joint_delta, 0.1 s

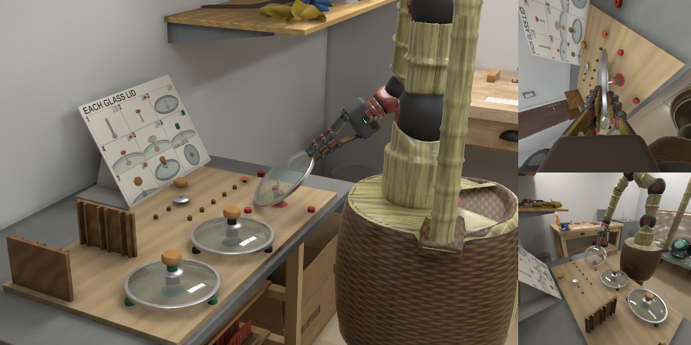R joints 76 0 53 107 65 60 -67, 322 -282 157, 72 35 -60, -54 -26 -80, 11. Torso joints 262. Base. Camera -51 1391 772, 28 -89 -37, -95 -30 1

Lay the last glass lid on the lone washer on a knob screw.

R551566536452515568423489 B500500500
